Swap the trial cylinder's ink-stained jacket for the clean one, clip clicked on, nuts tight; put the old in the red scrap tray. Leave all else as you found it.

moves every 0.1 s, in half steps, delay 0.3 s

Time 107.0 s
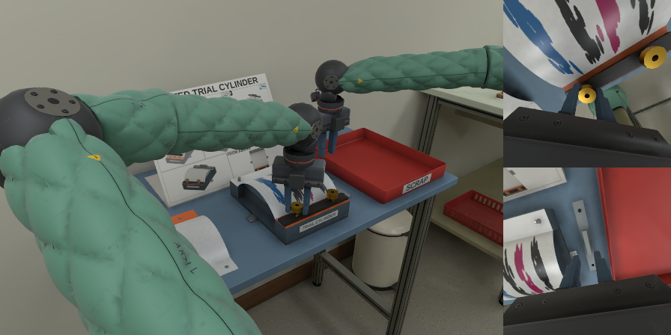C529 R550623492500600500584500554026e668554450 L523630433500600500600500498028e445538339

L499496496500388500500
L499496496501388502500e541460507
L499496496499390502500
L499496496498390501500
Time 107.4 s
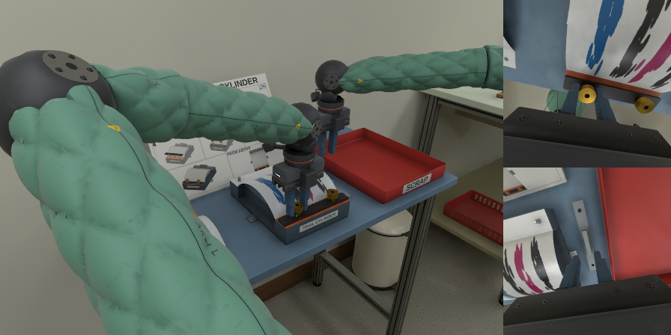C529 R550623492500600500584500554026e668554450 L523630433501600500570500572028e451528338

L499496496500388500500e553458511
L499496496498390501500
L499496496498388501500
L499496496499398502500
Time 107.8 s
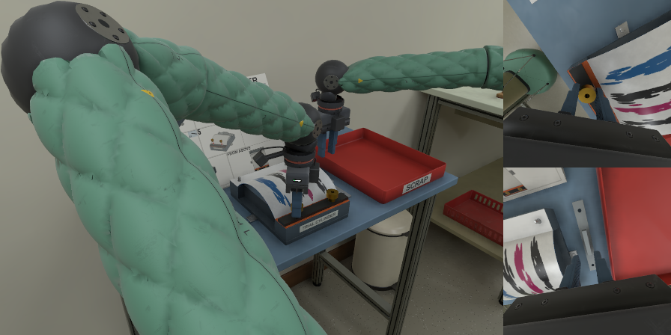C529 R550623492500600500584500554026e668554450 L523630433501600500496500600028e461517337

L499496496499436502500
L499496496500476500500
L499496496500496500500
hold
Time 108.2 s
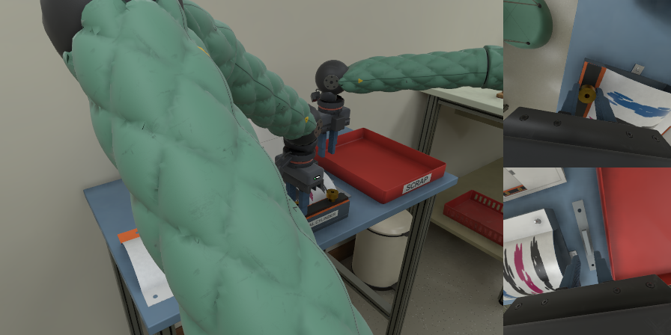C529 R550623492500600500584500554026e668554450 L523630433500600500433500575028e472507337

L499496496500502500513
L499496496500506500500
L499496496500518500500
L499496496500554500500
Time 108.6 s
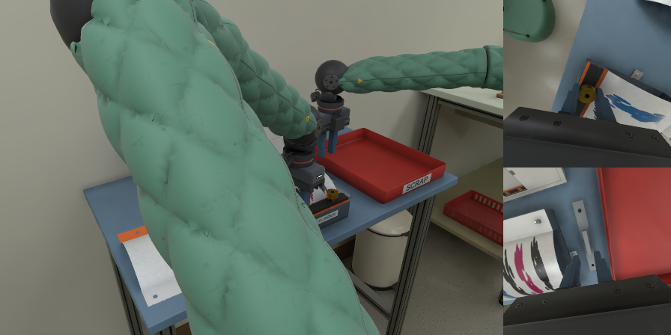C529 R550623492500600500584500554026e668554450 L523630433500600500432500574028e472507337

L499498498500588500500
L498498499500606500500
L499498498500610500500
L501498496500610500500
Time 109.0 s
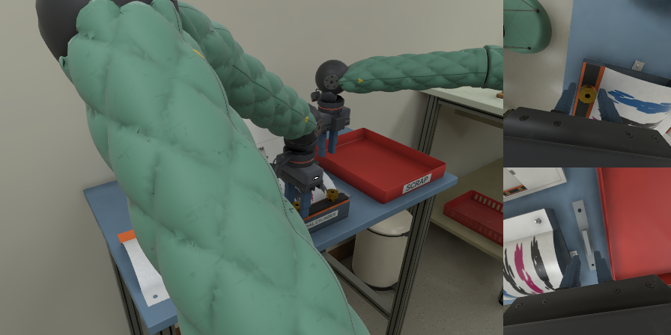C529 R550623492500600500584500554026e668554450 L523629433500600500462500593041e466512337

L501498496500608500500
L501496498500610500500e465560516
L499496498502608499500
L499498498502606499500
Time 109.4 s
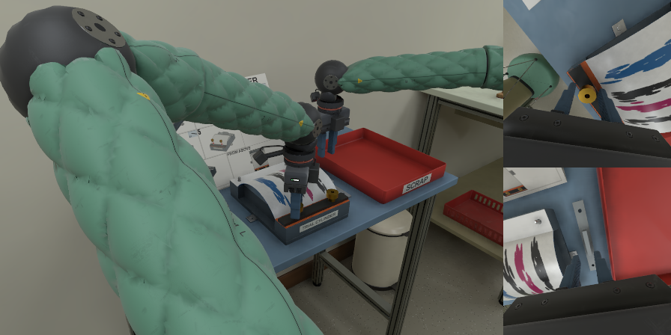C529 R550623492500600500584500554026e668554450 L523630433500600499542501591041e455524338

L499500496500608500500
L499498496500610500500e477556515
L499496498500610500500
L501496498500608500500
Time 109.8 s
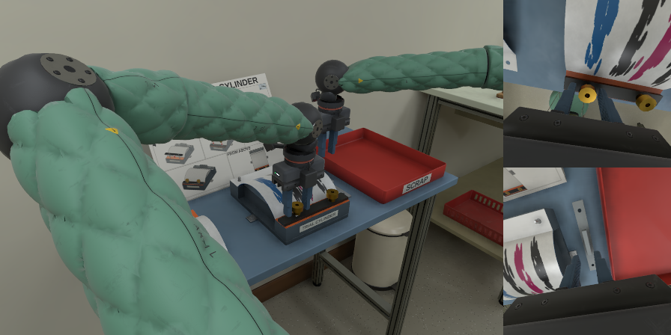C529 R550623492500600500584500554026e668554450 L523630433500600500594500534041e448534339

L501498498500610500500e483554515
L499498496500610500500
L499496496500608500500
L499496498500610500500e489546513
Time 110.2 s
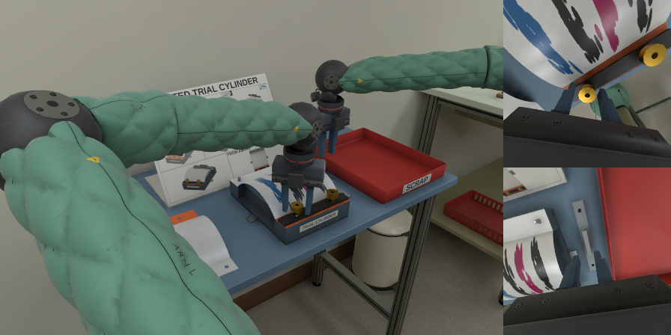C529 R550623492500600500584500554026e669554449 L523630433499600500589500455041e443542340

L501498498499600498474
L501498498500560500500
L501498498500512500500
L501496498500454500500
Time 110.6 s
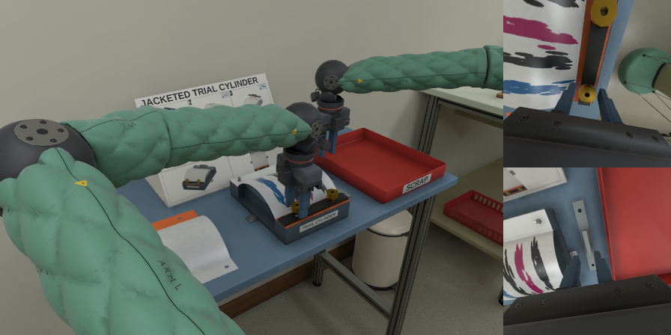C529 R549623492500600500584500554026e668554450 L522629433500600500533500406041e440550340

L501496496500412500500e514480505
L499496498500392500500
L499494498500390500500
L499494498500390500500e522468504
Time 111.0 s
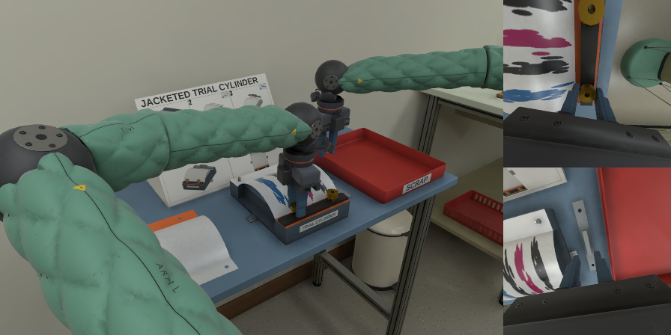C529 R549623492500600500584500554026e669554450 L523630433500600500554500416029e441548340

L499494498500390500500
L499494498501390502500
L499492498501388502500
L499492498501390502500e531464506
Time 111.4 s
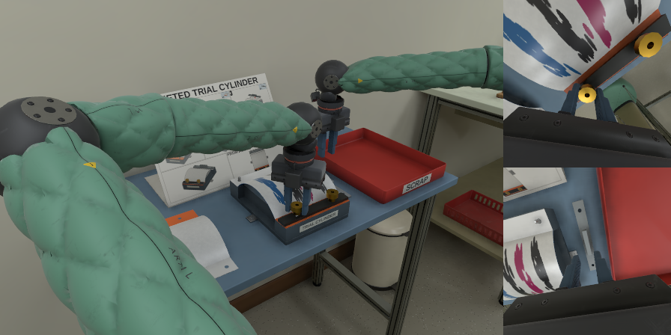C529 R550623492500600500584500554026e668554450 L523630433500600499598500480029e444540339

L499492498501390502500e535458505
L499492498501392502500e535460507
L497492497501392502500e537462507
L497492497501392502500e541460507
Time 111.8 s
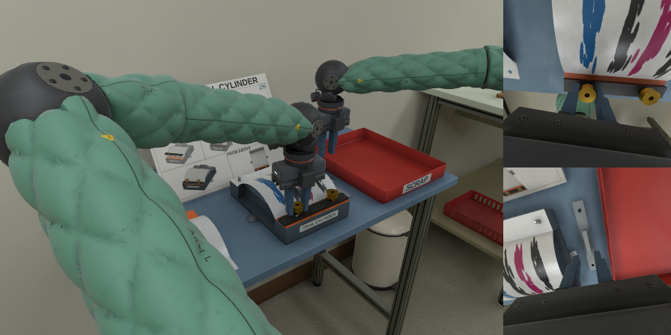C529 R550623492500600500584500554026e668554449 L523630433500600500581500558029e450530338

L499492496500392500500e546460508
L499492496500390500500
L499494496500392500500
L499494498500388500500
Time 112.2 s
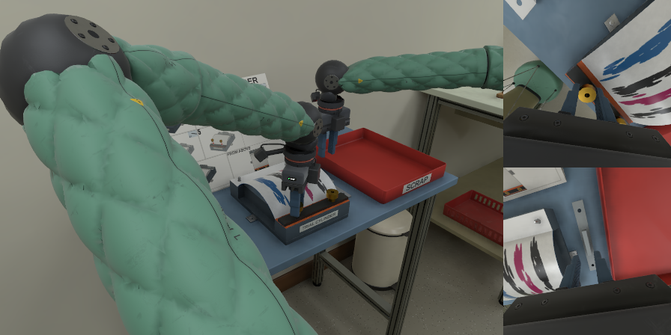C529 R550623492500600500584500554026e668554450 L523629433500600500514500599028e458519337

L499496496498398501500
L499494496499436502500
L499496496501478502500
hold
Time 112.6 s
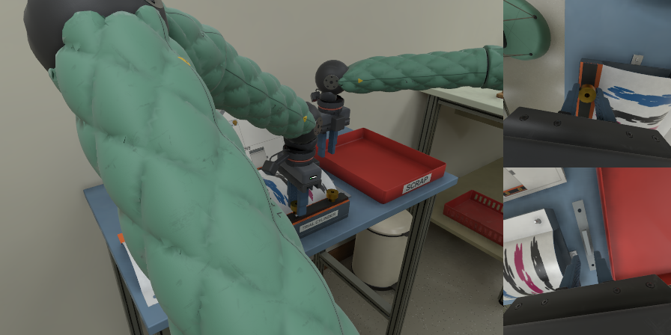C529 R550623492500600500584500554026e668554450 L523629433501600500440500580028e470508337

hold
R499494482500518500515 L497476495
R498492463500538500500 L494456491
R496490447500554500500 L471450470500508500500
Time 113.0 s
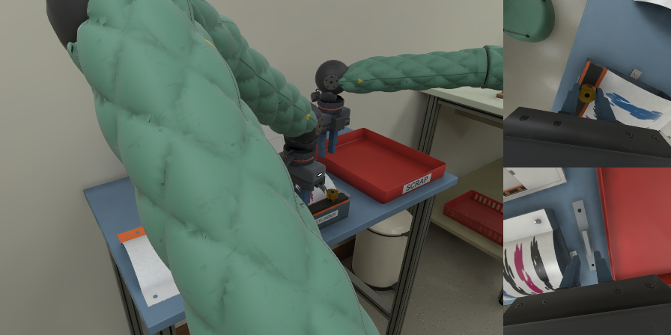C529 R549623492500600500584500554026e668554450 L523628433500600500432500573029e472507336

R495490441500564500500e495486497 L450460447500514500500
R494490439499568498500 L432476431500518500500
R494490439499568498500 L426494427498518501500
R496492441500568500500 L435524437498516501500
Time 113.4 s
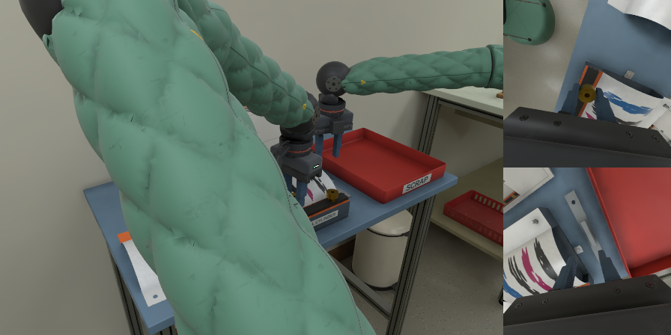C529 R549622483499600500598501520041e670551448 L517620428500600500436500577028e466503328

R496492441500568500500e493484496 L452552453500514500500
R496492441499570498500e488478495 L474574474
R496490439499570498500e486478495 L491582488
R496490439500568500500e489482497 L499572496
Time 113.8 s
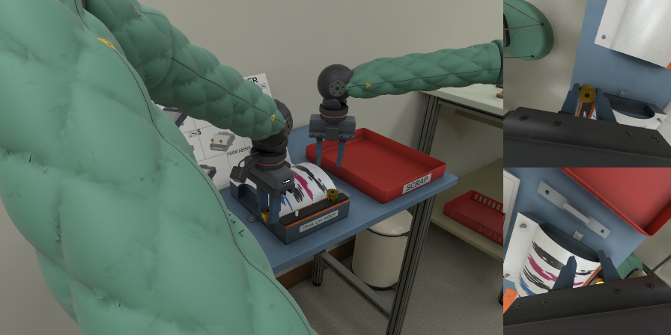C529 R548621470500600500595501470041e671548447 L504625415500600500446500584028e454504317

R496490439500568500500e484478496 L501556498500500500500
R495490443499564498500 L501536496
R494490448499556498500 L499522496
R497492459500544500500 L499512496
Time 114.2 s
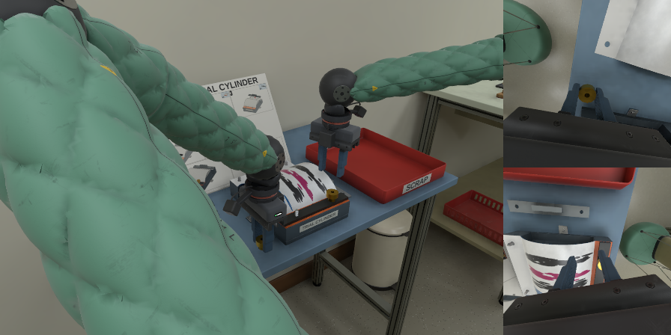C529 R547620458500600500568500427041e671542444 L502641414500600500447500585028e454510324

R498494471500532500500 L499508498500500500513
R499496480498520501500
R498496486498514501500
L501498498
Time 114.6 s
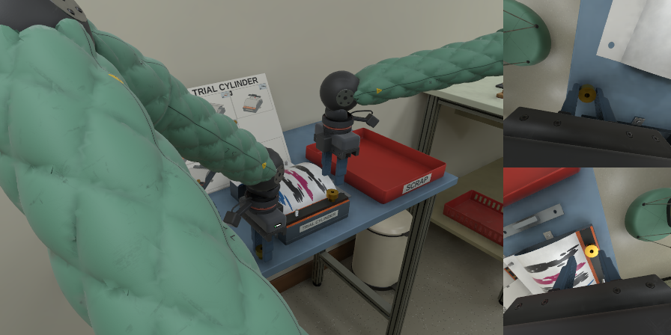C529 R546618449500600501539500408041e670538443 L502645413500600500446500584028e454512326

hold
hold
hold
hold
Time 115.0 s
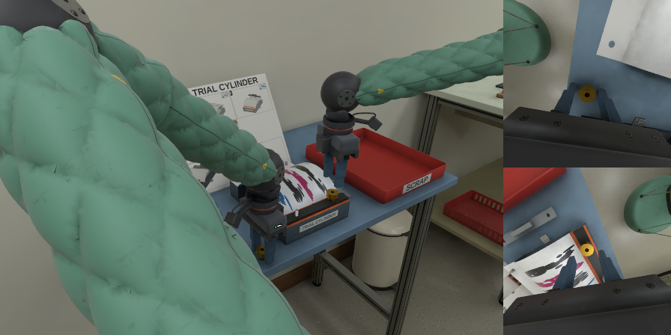C529 R546618448500600500534500406041e670538443 L502646414500600500446500584041e454512326

R499516496 L499478498
R499534498e484512510 L499458498
R501544498 L497436497
R501538498 L497426495
R501530496 L492420492
R499520496 L487426489
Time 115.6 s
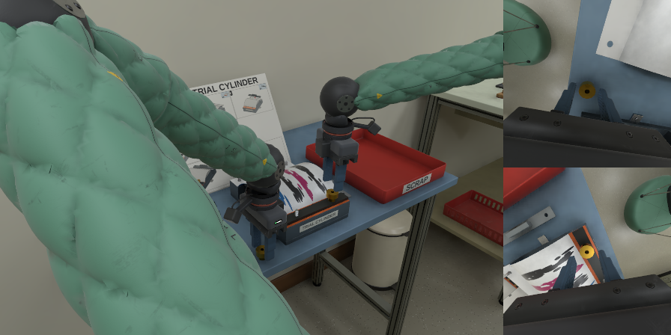C529 R546624448500600499534500406041e669540444 L502640414500600500447500585041e453509322

R499512496 L484440488
R499506498502500499474 L487454489
R499500498 L492470492
R499498498 L492478494
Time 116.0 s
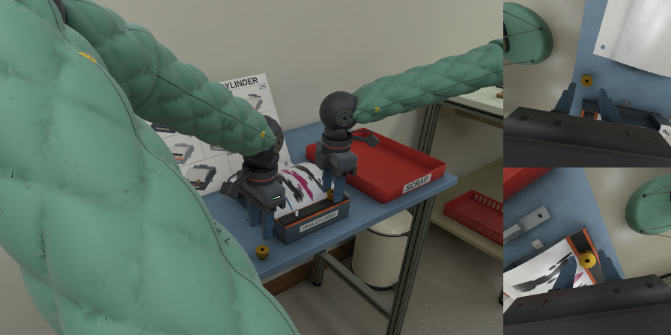C529 R546630448500600499534500406041e668542445 L500625412500600500446500584041e452504313

L495484495
L497490497
L499494496
hold
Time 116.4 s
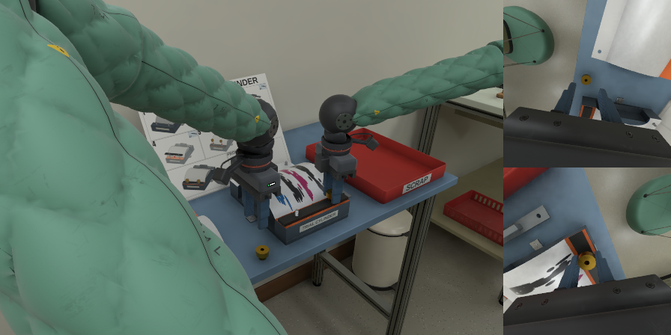C529 R546631448500600500534500406029e667542445 L498619411500600500446500584041e451502310

hold
hold
R499498498500454500500e494512508
R499498498500410500500
R499498498501390502500e497526511
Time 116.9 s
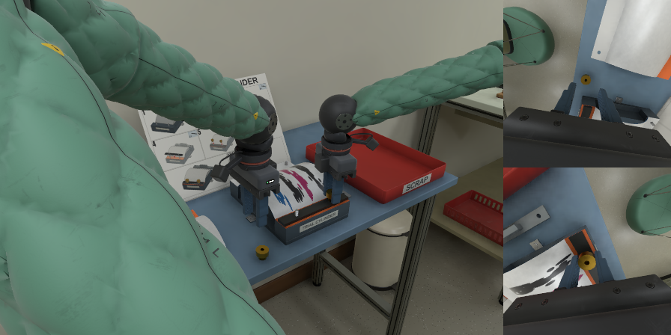C529 R546631448500600500534500406029e667542445 L498618411500600500446500584041e451502309

R499498498499386502500
R499498498498388501500e497524511
R498498501501386502500
R498498501501388502500e494522510
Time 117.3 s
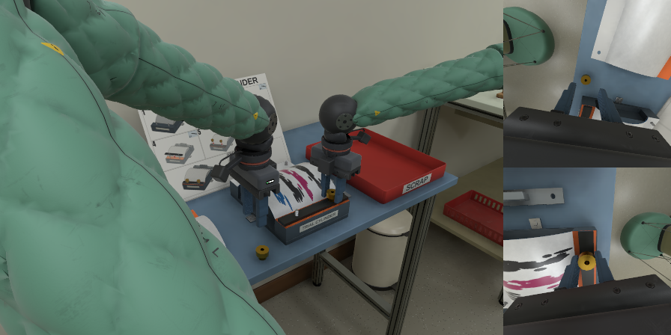C529 R546631448500600500582500443029e669546447 L498618411500600500446500584041e451502310

R498498501501386502500
R498498501499386502500e496524509
R498498499499388502500
R496498499499388502500e496518507
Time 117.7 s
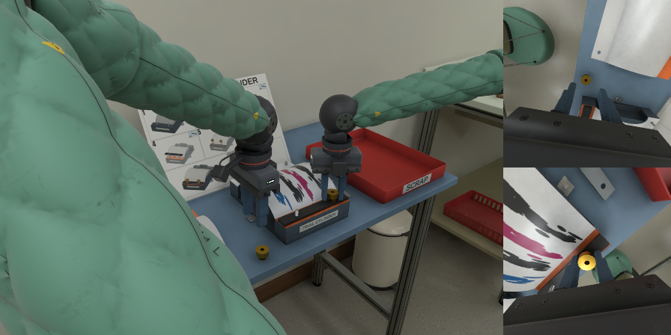C529 R546631448501600500598499522029e669550448 L498618411500600500446500584041e451502310

R496498499499384502500
R496498499499384502500e494520508
R496498499499386502500
R495498497499390502500e500522508
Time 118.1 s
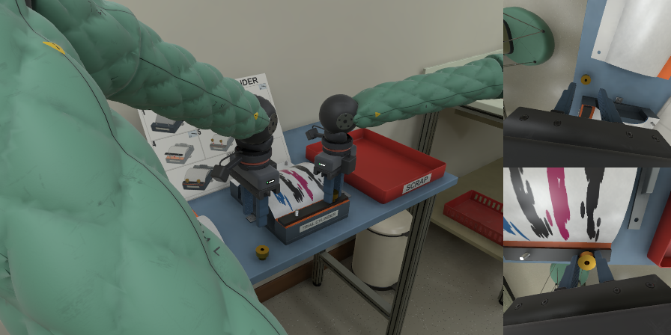C529 R546631448501600500551499586029e670553449 L498618411500600500446500584041e451502310

R495498497497388503500
R495498497497388503500e496520507
R495498497497388503500
R497498497499386502500e493516506
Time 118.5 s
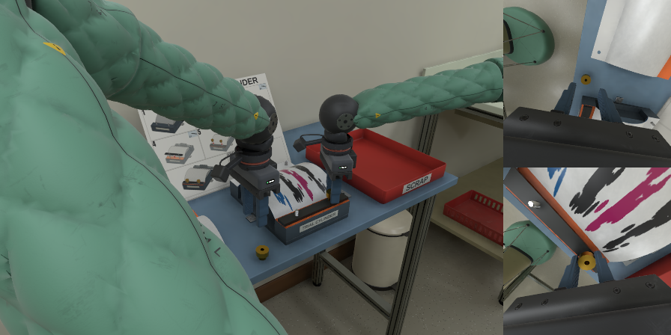C529 R546631448501600501471499596029e670557450 L498618411500600500446500584041e451502310

R497498495499388502500
R497498495499386502500e493516506
R497498495499388502500
R497498495499388502500e493518506
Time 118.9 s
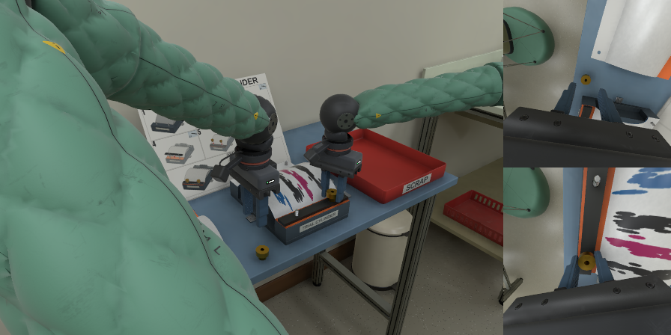C529 R546631448500600500410500544029e671560451 L498618411500600500446500584041e451502310

R497498495499386502500
R497498495499386502500e493518506
R499498496499386502500
R499498496499386502500e497516505
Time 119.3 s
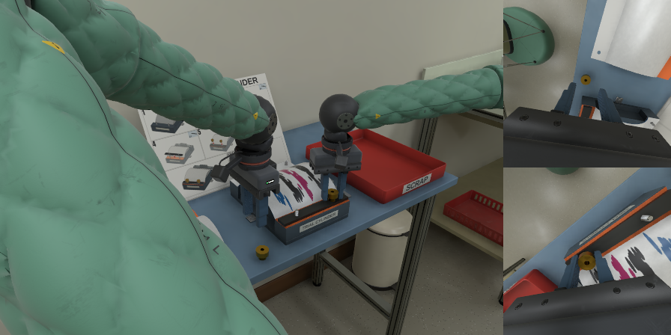C529 R546631448500600500407501464029e671562451 L498618411500600500446500584041e451502309

R499498496498396501500
R499498496498434501500
hold
hold
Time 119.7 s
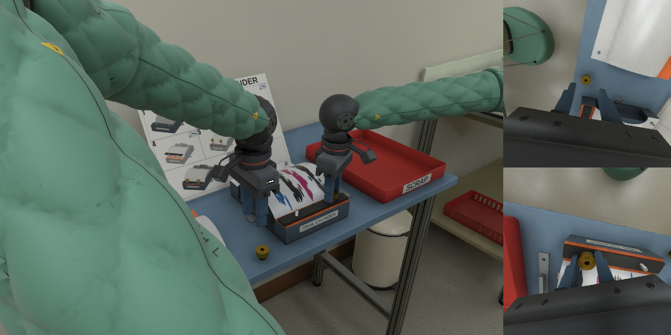C529 R546630448500600501463501407029e671565452 L498618411500600500446500584041e451502309

hold
R499498496498506501513
R499498496498518501500
R499498496498552501500e494496502
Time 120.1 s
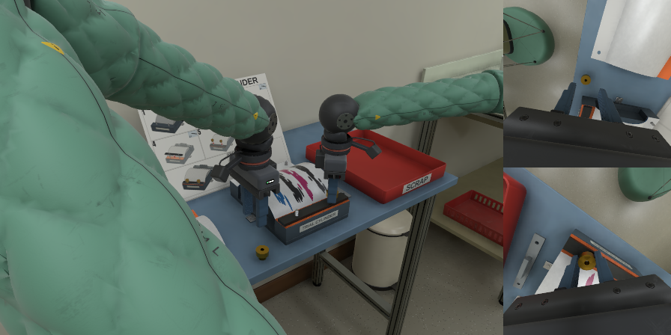C529 R546630448500600501482501402029e671565452 L498618411500600500446500584041e451502309

R499498496500590500500
R499496498500606500500e492492500
R501496498500612500500
R501494498500612500500e494490500
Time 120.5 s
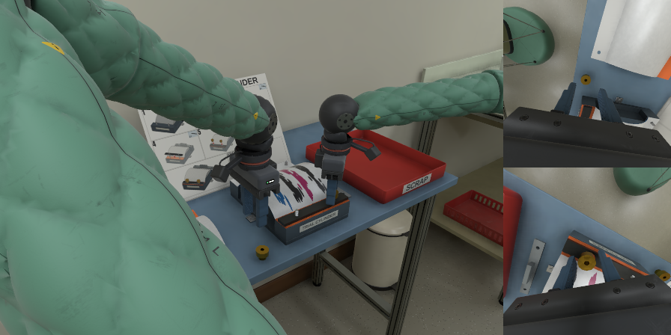C529 R546631448500600500457500410042e671564452 L498618411500600500446500584041e451502310

R501496496499608498500
R499496496500612500500e490490501
R499498498500612500500
R499496498502612499500e490490501
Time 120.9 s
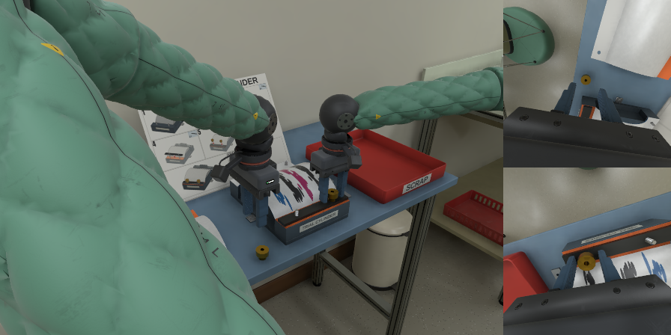C529 R546631448500600500405500470042e671561451 L498618411500600500446500584041e451502309

R499496498501610498500
R499496496499610498500e488490501
R499498496500610500500
R499496496502612499500e492490500
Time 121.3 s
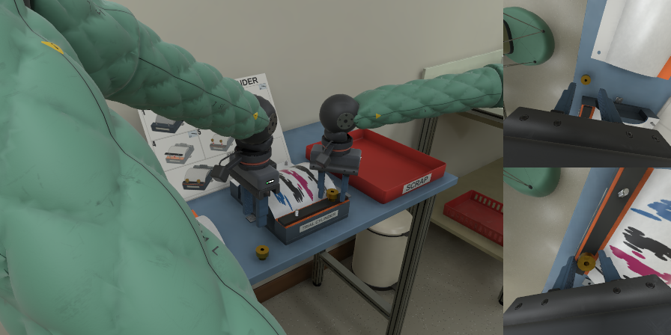C529 R546631448500600500413500549042e671559450 L498618411500600500446500584041e451502310

R499496498502610499500e489486499
R499496498500610500500
R501496496500612500500e489486499
R501496498499612498500
